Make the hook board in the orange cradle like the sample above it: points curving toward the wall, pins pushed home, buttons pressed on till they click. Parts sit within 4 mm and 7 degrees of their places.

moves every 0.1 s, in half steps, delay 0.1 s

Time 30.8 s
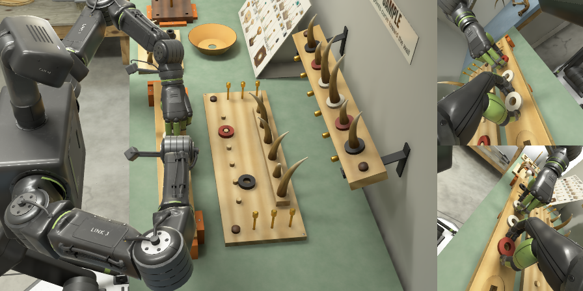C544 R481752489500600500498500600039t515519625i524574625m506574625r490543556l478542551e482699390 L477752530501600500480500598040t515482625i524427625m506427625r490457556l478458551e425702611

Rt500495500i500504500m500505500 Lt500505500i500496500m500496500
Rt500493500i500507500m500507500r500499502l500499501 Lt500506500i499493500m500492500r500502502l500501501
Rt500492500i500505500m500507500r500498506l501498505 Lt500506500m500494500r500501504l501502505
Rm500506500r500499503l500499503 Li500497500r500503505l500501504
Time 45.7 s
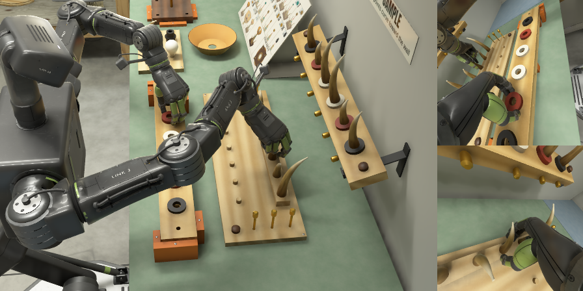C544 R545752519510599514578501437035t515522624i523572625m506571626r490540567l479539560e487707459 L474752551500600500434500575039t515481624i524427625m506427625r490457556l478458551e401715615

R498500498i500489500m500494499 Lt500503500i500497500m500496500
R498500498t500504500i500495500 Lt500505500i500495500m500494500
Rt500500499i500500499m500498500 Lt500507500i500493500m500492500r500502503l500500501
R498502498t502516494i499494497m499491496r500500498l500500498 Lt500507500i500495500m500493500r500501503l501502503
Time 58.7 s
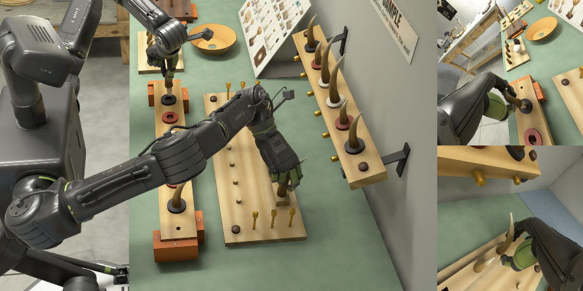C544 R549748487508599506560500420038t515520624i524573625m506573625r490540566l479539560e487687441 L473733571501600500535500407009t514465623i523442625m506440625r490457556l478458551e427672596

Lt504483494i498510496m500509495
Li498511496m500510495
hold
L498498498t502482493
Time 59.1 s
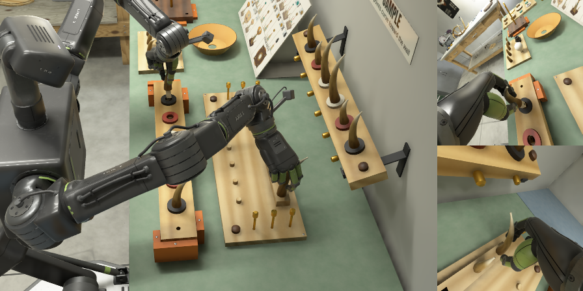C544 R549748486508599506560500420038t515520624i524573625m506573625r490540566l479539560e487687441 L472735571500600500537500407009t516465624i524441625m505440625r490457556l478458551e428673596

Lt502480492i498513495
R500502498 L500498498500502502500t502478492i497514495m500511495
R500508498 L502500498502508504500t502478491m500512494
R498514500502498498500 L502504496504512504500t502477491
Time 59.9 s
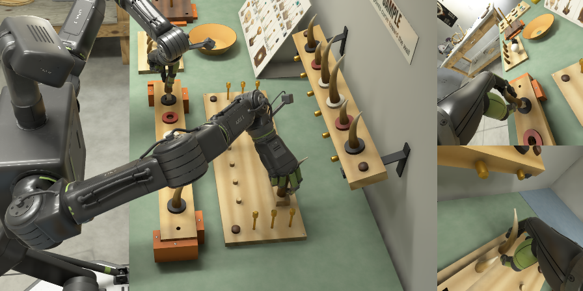C544 R549751487509599507560500420038t515520624i524573625m506573625r490540566l479539560e488688441 L473737571497600502530503405008t515465624i525443625m505440625r490457556l478458551e429673596

hold
Lt503475490i496513495m500514493
hold
hold
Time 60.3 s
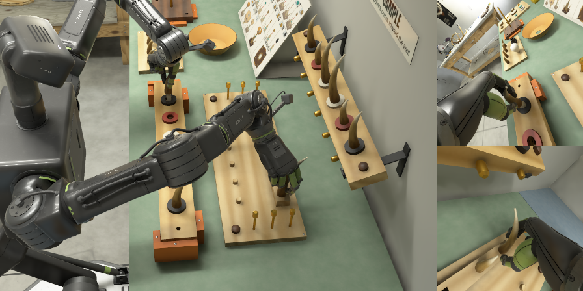C544 R549751487509599507560500420038t515520624i524573625m506573625r490540566l479539560e488689441 L473738571497600502530503405008t515465624i524442625m505440625r490457556l478458551e430673596

Lt503476490i497514494
Lt503477491m500513493
hold
Lt502478491
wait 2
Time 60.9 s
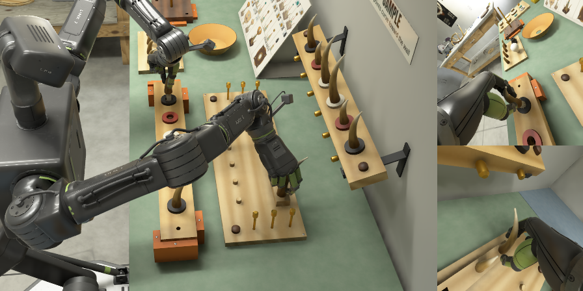C544 R549751487509599507560500420038t515520624i524573625m506573625r490540566l479539560e488689441 L473738571497600502530503405008t515465624i524442625m505440625r490457556l478458551e430673596

L498500498500500502500t503478491i497513495
L500504498500502504500
L500508498502502504500
L500508498
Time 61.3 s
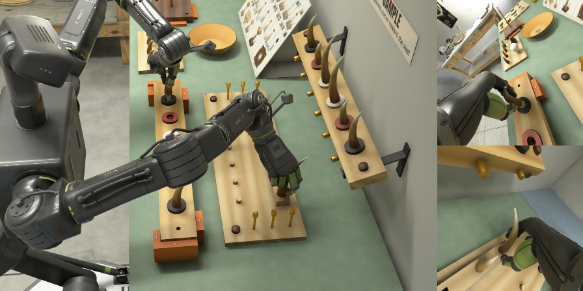C544 R549751487509599507560500420038t515520624i524573625m506573625r490540566l479539560e488689441 L473739571495600502530503405009t515465624i524442625m505440625r490457556l478458551e430674596

L498508498
L498508498500500500500
L498506498
hold
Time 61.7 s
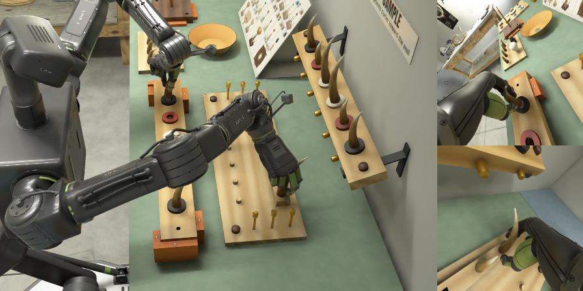C544 R549751487509599507560500420038t515520624i524573625m506573625r490540566l479539560e488689441 L473741571494600502529504404009t515465624i524442625m505440625r490457556l478458551e432674596

hold
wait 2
L498504496
L498512496
L500514498
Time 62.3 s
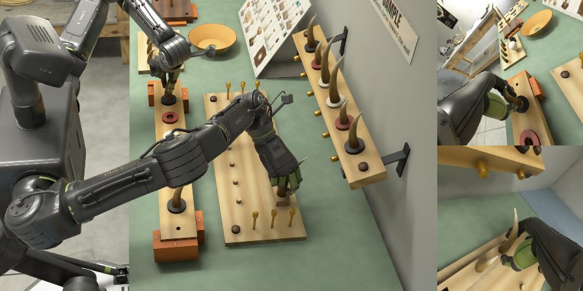C544 R549751487509599507560500420038t515520624i524573625m506573625r490540566l479539560e488689441 L473742571494600502529504405009t515465624i524442625m505440625r490457556l478458551e432675596

L500512498498500500500
hold
hold
hold
Rt500512500i500489500m501488500 Lt501488496i499507497m501507497
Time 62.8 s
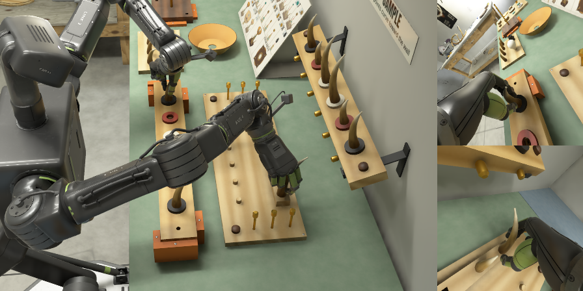C544 R549751487509599507560500420038t515520624i524573625m506573625r490540566l479539560e488689441 L473744571494600502529503404009t515465624i524442625m505440625r490457556l478458551e433676596

R498500496 Lt500499500i500500501m500501500
Rt500511500i500488500m500488500 L498498498t500502500i500498500m500498500
R500500498t500503500i500495500 L498496498t500504500i500496500m499496500
R498500500t500499500i499500500m500498499 L498496498t500511500i500488499m500489500r500501502l500501501
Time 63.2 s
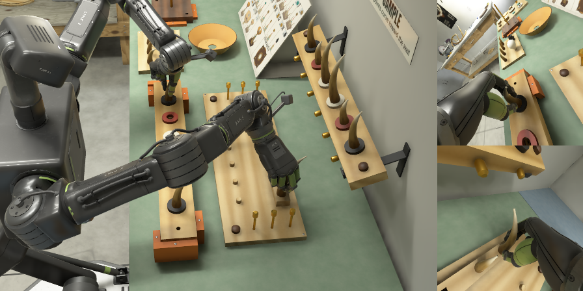C544 R549752486509599507560500420016t515531624i524562625m507562626r490540566l479539560e488689440 L473744571494600502529503404012t515466624i524441626m505439625r490457556l478458551e433676596

R496502500t502514495i498494497m500493496r500500499l500500499 L498494498t500513500i500484499m501486500r500503504l501502505
R498502498t504527489i497487495m499487493r500500497l501500497 L498492498i500490500m501492500r500501505l500501503
R498502498t505535483i497482493m499482491 L498490498t500504500m501498500r500501503l501501505
R498502500t505535483i497481493m499481490r500500497l501501497 L498482498r500500502l501501504
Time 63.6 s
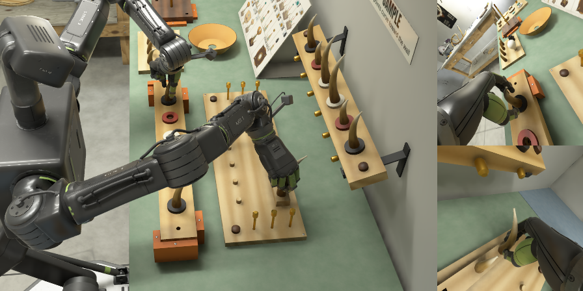C544 R549752486509599507560500420013t515533623i523561625m506561625r490540565l479539558e488689440 L473744571494600501529503404038t515479624i524426625m506426625r490459560l478460554e433676596

R498502500i497480492m498480490r500500497l501500497 L498470498i500501500r500500502
Rt505534483i497481492l500500498 L500442498r500500502l500500502e482476490
Rt505531485i497483493m497481490r500500497l500500498 L500416498r500500502e474466485
Rt506528487i497485494m501483491l500500498 L500402496502502500500r500500502l500500501e465452475
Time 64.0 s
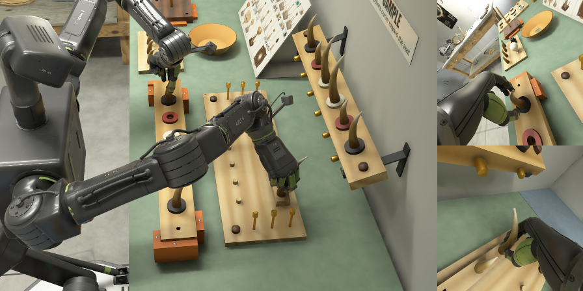C544 R549752487509599507560500420011t513535623i524560625m505561625r490540561l479539555e488689441 L473737571494600501529503404038t515479624i524427625m506427625r490459563l479461558e430673595

Rt505526489m500483492r500501497l500501498 L504404494500510500500r500500502e463446465
Rt505525490i497486495m497484493l500501498 L522430491498532500500e475464477
Rt505524490i497487495m498484492 L540462489498554500500r500501501e494492496
Rt505523491r499501499l500501499 L550484487496566500500r500501501e502510510
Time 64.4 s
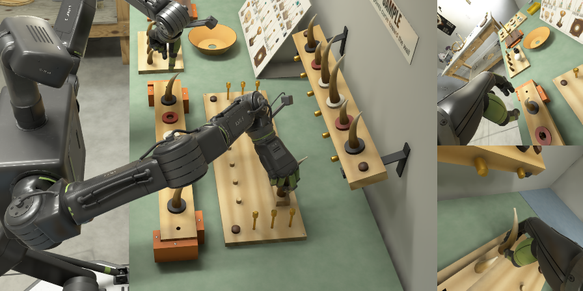C544 R549752486509599507560500420011t514534623i524561625m507561626r490541558l479540552e488689441 L475718570494600501519502402038t515479624i524427625m506427625r490459565l478461559e423663590

Rt504522491 L552496485496568498500e500518516
Rm499485493r500501499l500501499 L552500483496570498500e501524522
Rr500501499 L550502483496570498500e509540532
Rt504524490r500502499 L550504485496568498500e509544534
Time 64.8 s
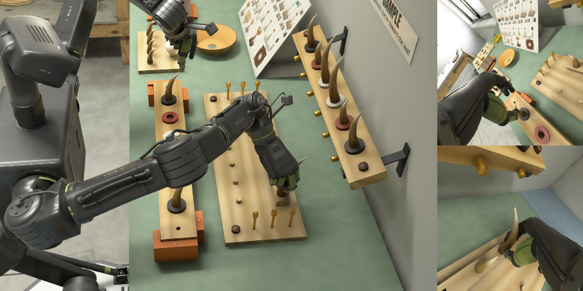C544 R549752486509599507560500420012t514534623i524561625m507561626r490542557l478541551e488689441 L486716567494600501468500405038t515479624i524427625m506427625r490460566l478461559e424667593

R498500500i498486495m498484492 L550506487496568498500e503538528
R498486500 L550504485496568498500
R498468500 L550504483496568496500
R496442498 L550504483496570496500
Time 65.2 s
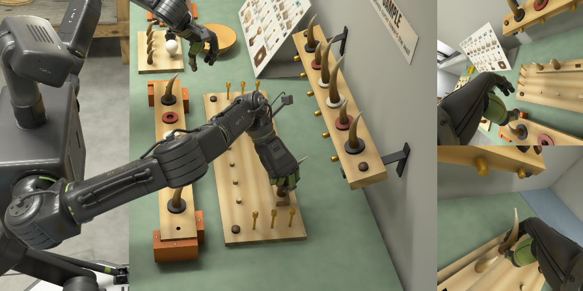C544 R549752487509599507560500420011t514534623i524560625m505561625r490543556l478542551e488689441 L498717564495600502426497433038t515479624i524427625m506427625r490460566l478461559e425675599

R488428500 L550504485496570498500
R460434511 L550504485496570498500e512528512
R430450520500502502500t504524490m501488494e478458503 L550504485496570498500e516524508
R407466526e476458505 L550504483496568498500e524524503
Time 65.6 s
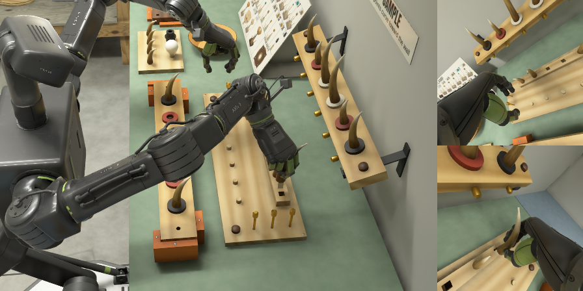C544 R545739488509599507560501420010t515534623i525560625m504558625r490543556l478542551e485682440 L509718561496600502402497480038t515479624i524427625m506427625r490460566l478461559e427682602

R395478531e476462507 L552504483496568496500e534524497
R389484533t503523491m501489495 L554504483498570496500e544524493
R385486535e492492512 L554504485498570498500e554524485
R385488535t502522492e510520516 L552506485498568498500e561522476
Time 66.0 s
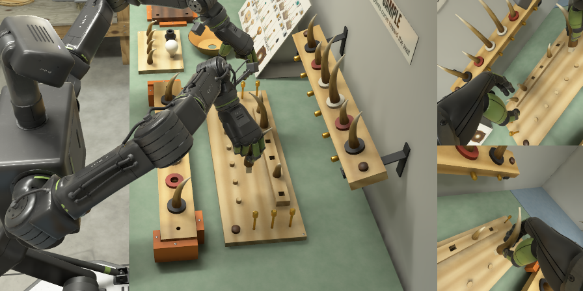C544 R524733495508599507560501420010t516534623i525561625m505558625r490543556l478542551e479673441 L521719558498600502405497532038t515479624i524427625m506427625r490460566l478461559e435686601

R387488533e507518526 L552506483498568498500e569524468
R387486535t501520493i496487495m500490495 L552508483498570498500e577526456
R389488535t501519493m500491495 L550514485498568498500e583524442
R395496533t501518493i496488495e465476549 L542526487500558496500
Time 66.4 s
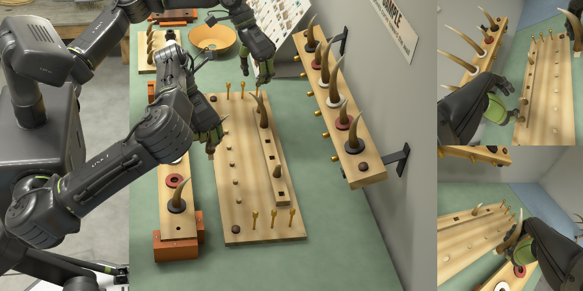C544 R499731503508599507560501420010t516534624i525561625m506558625r490543556l478542551e479675445 L533721555499600502434498575038t515479624i524427625m506427625r490460566l478461559e450691594

R407504528498502502500t501517494i497488496m500492496e459472549 L534542487500546496500
R434512520t500518493e473486539 L518556494500526498500
R464520511t501520492i497486495m500490495 L504564498
R484514504 L500566500502502500500
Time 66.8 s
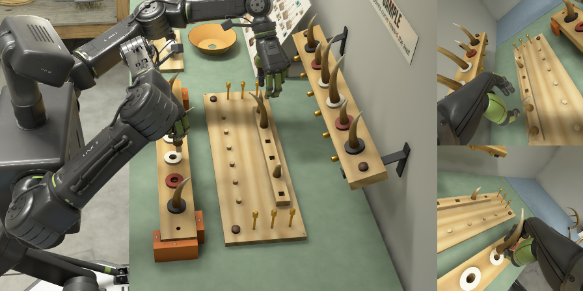C544 R480732510508599506559500419011t516534624i524561625m506558625r490543556l478542551e472670455 L540730553500600501463499593038t515479624i524427625m506427625r490460566l478461559e462697584

Rt500520492 L498564498
Rt500521492i497485494 L498552496
L498538498
L498520498
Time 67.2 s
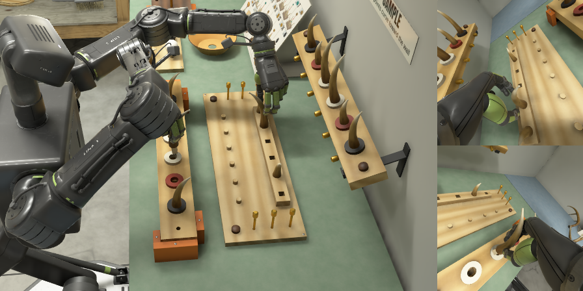C544 R478734511508600506559500419010t515534623i524561625m506558625r490543556l478542551e472671456 L541744553500600502464498593038t515479624i524427625m506427625r490460566l478461559e462704587

hold
hold
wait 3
Rt500520492i497486495 L496496498
hold
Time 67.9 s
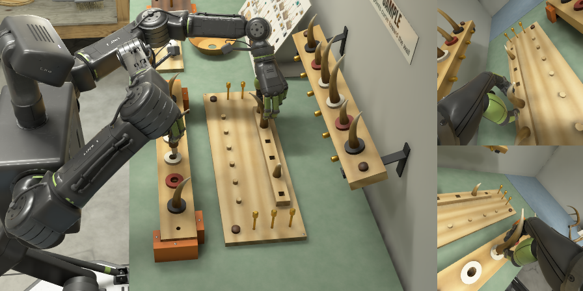C544 R478734511508600506559501419010t515534623i525561625m506558625r490543556l478542551e472671456 L541747553500600502464499593038t515479624i524427625m506427625r490460566l478461559e462705588

hold
hold
R500498498494498502500 L500504498500498500500
R500498498488496506500 L500512498
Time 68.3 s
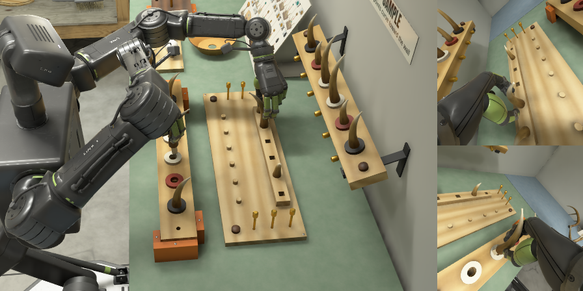C544 R478734511508600506559501419010t515534623i525561625m506558625r490543556l478542551e472671456 L540747553500600502464499593038t515479624i524427625m506427625r490460566l478461559e462705588

R500498498484496510500 L500514498498498500500
R500496498486496508500 L500512498
R498498498492498504500 L498508498
R498500496
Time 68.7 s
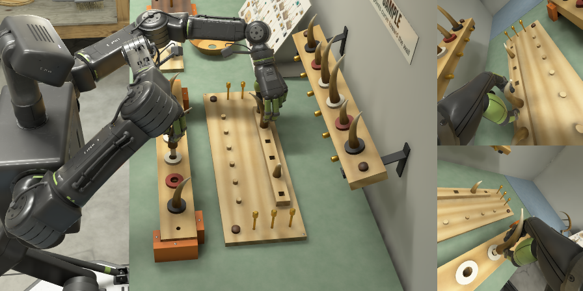C544 R479734510502600496562496421010t515534623i525561625m506558625r490543556l478542551e472672459 L541750553500600501462500593038t515479624i524427625m506427625r490460566l478461559e462707588

R498504496
R498506496
R498508498
R500508498
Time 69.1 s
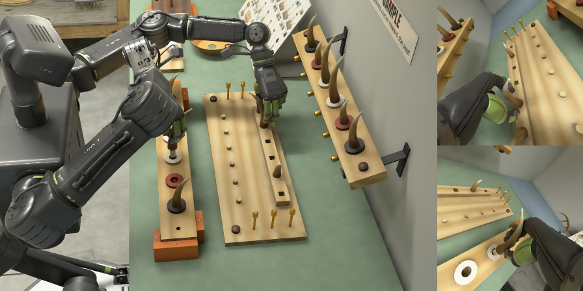C544 R478735510501600495562496421010t515534623i525561625m506558625r490543556l478542551e472673460 L541751553500600501462499593038t515479624i524427625m506427625r490460566l478461559e462707588

R498504498
R498500498
Rt499519493i496486494
hold
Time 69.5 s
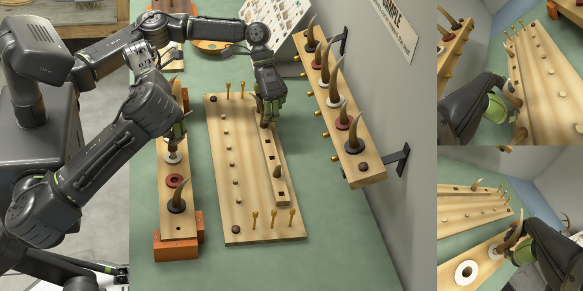C544 R479736510501600495562496421010t515534623i525561625m506558625r490543556l478542551e472674460 L541751553500600501462499593038t515479624i524427625m506427625r490460566l478461559e462707588

hold
R498502498t501521492
R498506496
R498508496t503522492
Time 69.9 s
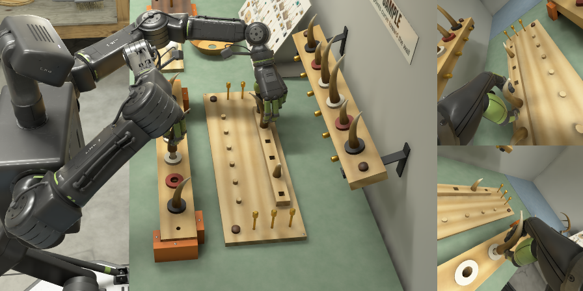C544 R479737510501600495562496421011t512533624i523560625m506559625r490543556l478542551e472674460 L541751553500600501462499593038t515479624i524427625m506427625r490460566l478461559e462707588

R498508496
R498508498t504523491i498486495
R498508498
R498498498
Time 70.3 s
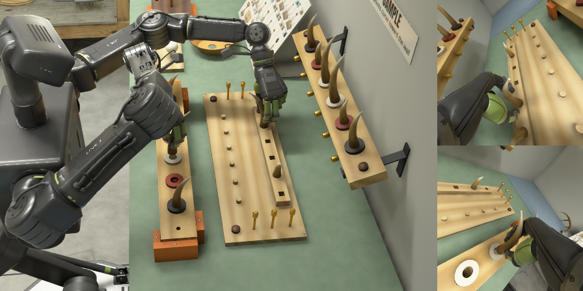C544 R479739510501600495562496421011t512533624i523560625m506559625r490543556l478542551e473674460 L541751553500600501462499593038t515479624i524427625m506427625r490460566l478461559e462707588

hold
hold
hold
hold
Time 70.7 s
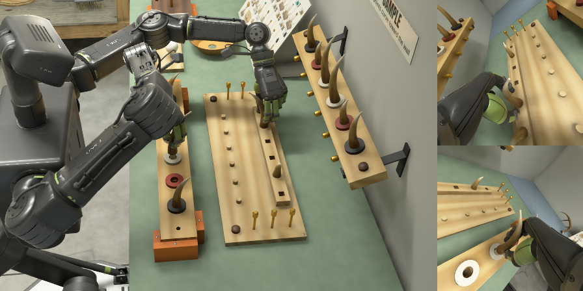C544 R479739510501600495562496421011t513534624i524560625m506559625r490543556l478542551e473675460 L541751553500600501462499593038t515479624i524427625m506427625r490460566l478461559e462707588

hold
hold
R498498496t504521492
R498496494502502498500
R498498494
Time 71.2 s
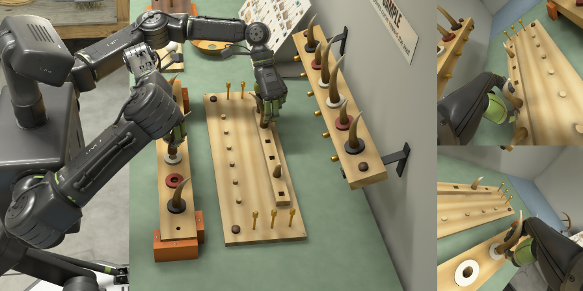C544 R479739510501600495562496421011t513534624i524560625m506559625r490543556l478542551e473674460 L541751553500600501463499593038t515479624i524427625m506427625r490460566l478461559e462707588

R500502496
R500506496
R498510498
R498496498
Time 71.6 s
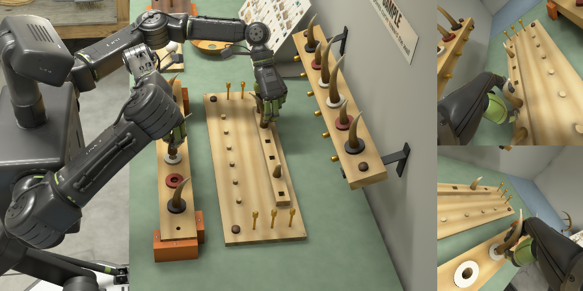C544 R479739510502600496561496421011t514534624i524561625m506558625r490543556l478542551e473674459 L541751553500600501462499593038t515479624i524427625m506427625r490460566l478461559e462707588

hold
hold
hold
hold
